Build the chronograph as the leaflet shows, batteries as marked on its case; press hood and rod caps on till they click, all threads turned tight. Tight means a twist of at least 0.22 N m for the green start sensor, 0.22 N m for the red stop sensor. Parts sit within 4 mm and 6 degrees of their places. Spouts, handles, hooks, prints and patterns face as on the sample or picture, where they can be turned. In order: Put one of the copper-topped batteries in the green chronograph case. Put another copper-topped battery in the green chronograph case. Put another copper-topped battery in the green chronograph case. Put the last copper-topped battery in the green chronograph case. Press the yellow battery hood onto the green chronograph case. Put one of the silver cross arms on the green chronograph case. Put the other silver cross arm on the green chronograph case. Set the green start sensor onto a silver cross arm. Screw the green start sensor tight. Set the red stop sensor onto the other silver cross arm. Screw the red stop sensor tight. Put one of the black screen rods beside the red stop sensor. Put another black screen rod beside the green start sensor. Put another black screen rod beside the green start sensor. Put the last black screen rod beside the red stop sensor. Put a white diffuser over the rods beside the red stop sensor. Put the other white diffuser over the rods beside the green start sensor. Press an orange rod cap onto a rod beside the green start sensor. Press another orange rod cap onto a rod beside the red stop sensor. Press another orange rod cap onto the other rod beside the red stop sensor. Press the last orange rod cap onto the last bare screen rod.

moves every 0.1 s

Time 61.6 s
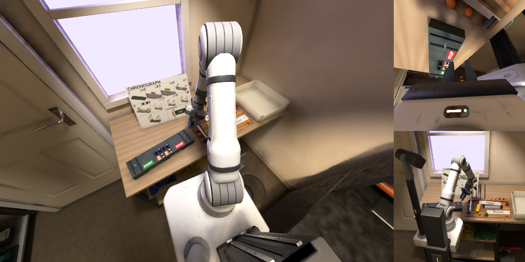C553 R495656372474585455589503454026e514534342 E477554

R549486523507496497500
R550487524507496497500
R549489527508495496500
R546492531509495496500
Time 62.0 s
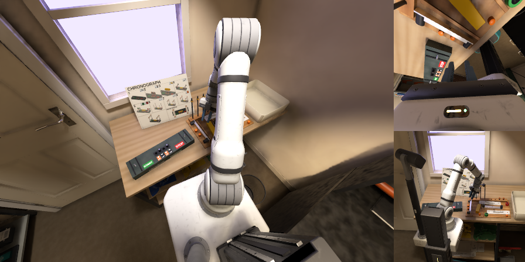C553 R516651383480591463592504460026e523532339 E477554

R541499537509495496500
R536505543508495496500
R530511547508496496500
R526514549508496497500
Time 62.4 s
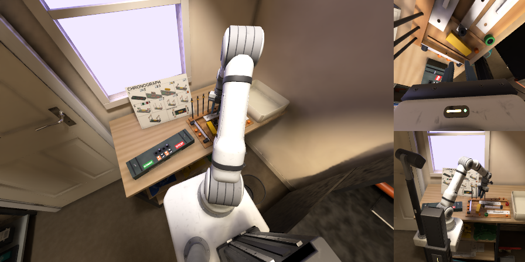C553 R531653401487595473594503467026e529537345 E477554

R524516549508496497500
R524516550508496497500
R523516550508496497500
R523516550509495496500
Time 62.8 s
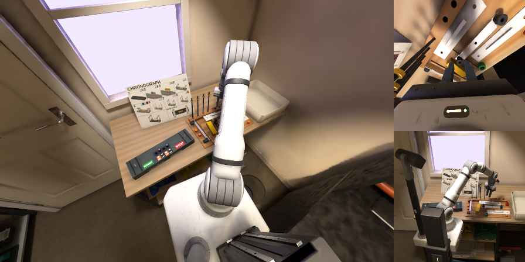C553 R542660422493598483596503473026e533548355 E477554

R523516551509495496500
R523516551508496497500
R523516549508496497500
R521515546508496497500
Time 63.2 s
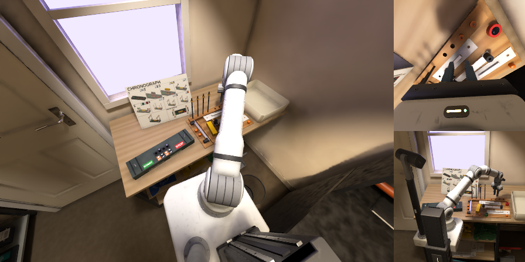C553 R553666443498600494598500479026e537563364 E477554

R516515537507497498500
R511516526505498499500
R505515514503499499500
R501512505
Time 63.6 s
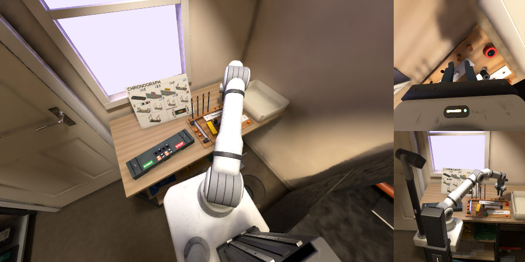C553 R557673452500600499598500482026e539574370 E477554

R499508501
R500504500
hold
hold
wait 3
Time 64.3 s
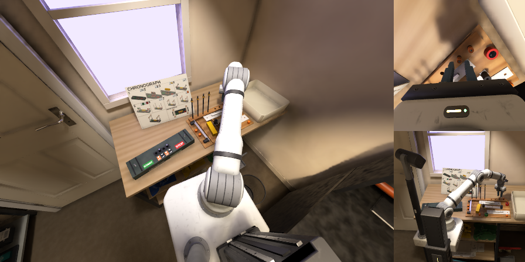C553 R557674452500600500598500482026e539576370 E477554

R500505500
R500511501
R500516501
R500516501
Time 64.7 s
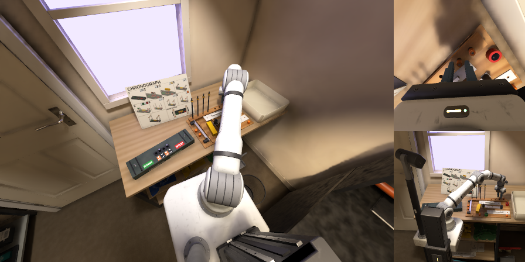C553 R557679453500600500598500482026e539578371 E477554

R500513500
R500510500
R500505500
R500502499
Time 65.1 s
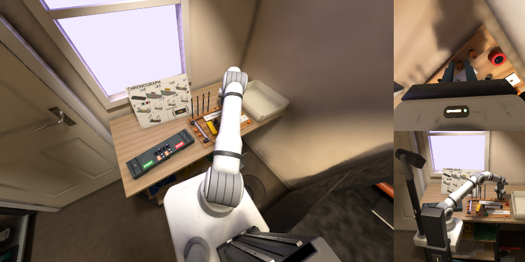C553 R557683453500600500598500482026e540581372 E477554

hold
R500500500500500500475
hold
hold
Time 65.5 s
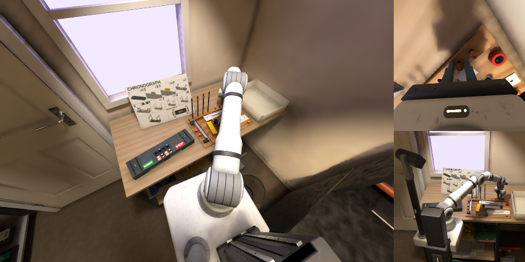C553 R557683453500600500598500482020e540581372 E477554

hold
hold
hold
R501495500
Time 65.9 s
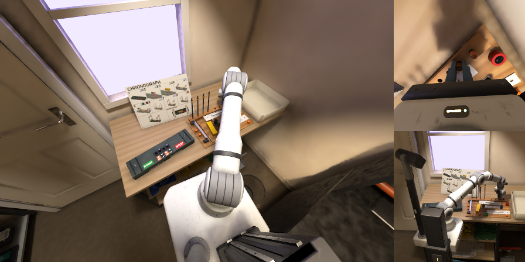C553 R557683453500600500598500482013e540581372 E477554

R501487500
R499477498
R497467494
R493466485
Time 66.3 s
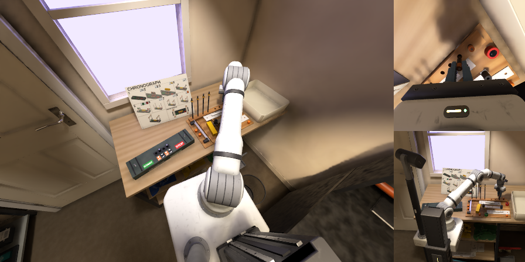C553 R556672451500600500598500482013e539575370 E477554

R487471471
R482477461
R479479456500501500500
R477481454
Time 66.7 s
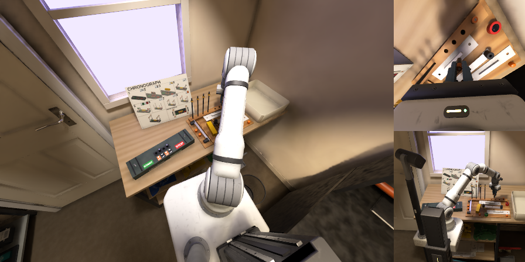C553 R548662434501600501598499481013e535554360 E477554

R475483455
R472486456
R469489458
R466493459499501500500
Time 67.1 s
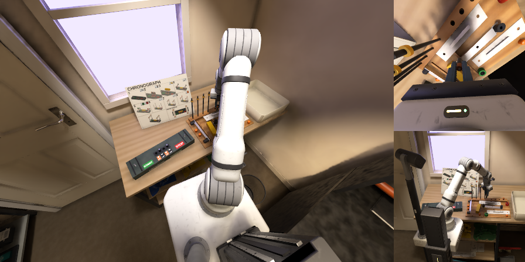C553 R535657416501600501598499481013e528539347 E477554

R463497461
R461499462
R461500463
R461500463
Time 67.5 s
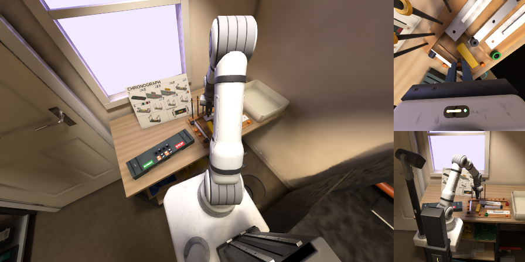C553 R518657399501600500598499480013e520530337 E477554

R461500463
R461499463500501501500
R461499463
R461500463
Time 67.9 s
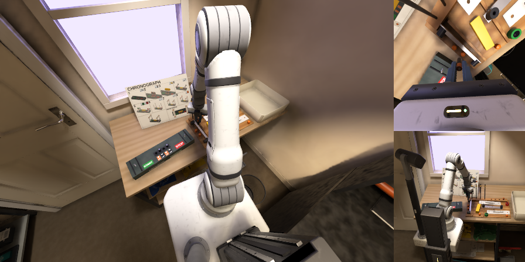C553 R501656384501600501598500479013e512525328 E477554

R461500463
R461500463
R461499463499501500500
R461500463
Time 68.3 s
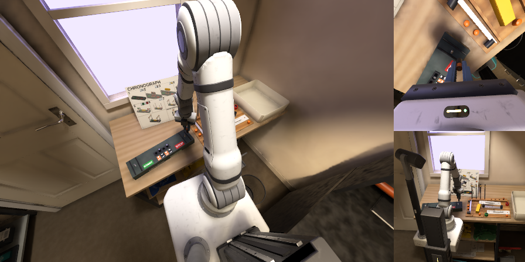C553 R484656368501600500598499478013e505522320 E477554

R460501464
R458502467
R456503470
R453506473500501501500
